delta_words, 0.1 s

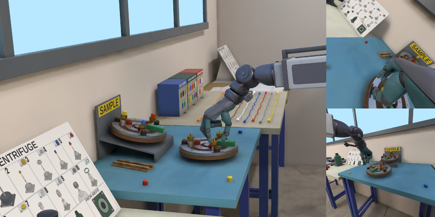R 160 425 1487, 0 100 1, -100 0 -2, 30, tips 15 25 122, 23 70 123, 6 70 122, -8 31 78, -18 32 70. Base. Camera 1369, -1 21 98, 100 4 0

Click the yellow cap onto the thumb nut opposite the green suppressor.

R right 5 up 2 near 45 ccw 16 open 1t500500500i500500500m500500500r500501499l500500500
